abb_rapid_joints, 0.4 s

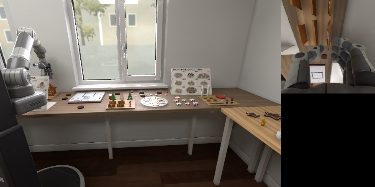R joints -34 43 12 70 -31 76 3, 585 443 197, 6 2 -100, 93 37 6, 24, tips 0 -25 176, 30 22 178, 0 22 178, -30 22 178. Torso joints 765. Base. Camera -478 -961 505, 90 31 -32, 32 -95 -1
MoveAbsJ [-33.8,43.3,11.5,69.7,-31.5,76.3,3.0], vmax, fine, tool0;
g_MoveTo 23.8;
Set_thumb [0.0,-25.1,175.6];
Set_index [30.3,22.0,178.1];
Set_middle [0.0,22.0,178.1];
Set_ring [-30.3,22.0,178.1];
Set_torso [764.9];
Set_base [0.0,0.0,0.0];

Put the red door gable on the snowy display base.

MoveAbsJ [-34.0,44.3,11.5,69.3,-31.4,75.5,3.4], vmax, fine, tool0;
g_MoveTo 23.9;
Set_thumb [0.0,-25.2,175.5];
Set_index [30.3,22.3,178.2];
Set_middle [0.0,22.3,178.2];
Set_ring [-30.3,22.3,178.2];
Set_base [0.1,0.0,0.0];
